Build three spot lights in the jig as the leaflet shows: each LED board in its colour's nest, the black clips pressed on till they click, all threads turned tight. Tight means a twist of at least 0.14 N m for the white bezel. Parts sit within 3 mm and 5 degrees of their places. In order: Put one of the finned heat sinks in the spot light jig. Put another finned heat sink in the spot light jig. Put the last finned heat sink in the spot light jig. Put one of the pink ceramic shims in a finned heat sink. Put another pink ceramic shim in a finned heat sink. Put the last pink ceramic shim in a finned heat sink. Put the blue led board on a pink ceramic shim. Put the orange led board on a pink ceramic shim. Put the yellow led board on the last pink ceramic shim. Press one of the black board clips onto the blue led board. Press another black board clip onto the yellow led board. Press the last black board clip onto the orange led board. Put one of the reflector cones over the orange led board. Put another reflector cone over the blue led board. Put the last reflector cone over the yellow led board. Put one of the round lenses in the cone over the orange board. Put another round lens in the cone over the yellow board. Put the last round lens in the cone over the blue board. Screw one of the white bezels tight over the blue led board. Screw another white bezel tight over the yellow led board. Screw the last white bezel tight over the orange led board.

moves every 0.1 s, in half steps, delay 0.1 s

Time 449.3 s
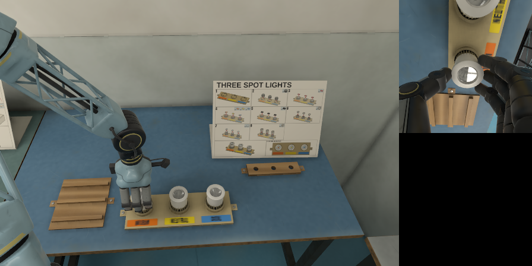C546 R456695372499600497512497401054t500464676i530530677m500542679r470530677e401530339

Rt500499500i500502500m500501500r500502500
Rt500499500i500502500m500501500
Rt500496500i500505500m500504500r500505500
Rt500491499i500511500m500507499r500510500
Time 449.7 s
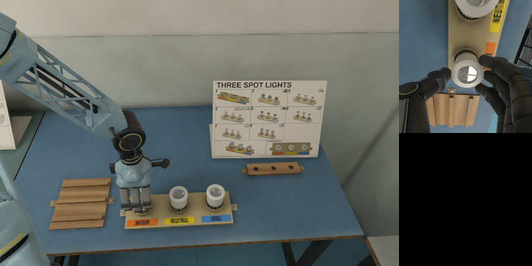C546 R456695372499600497511497401057t500462676i530532677m500543679r470532677e401530339

Rt500489499i500515500m500509499r500513500
Rt500491500r500511501
Ri500506501m500503500
Rm500499500
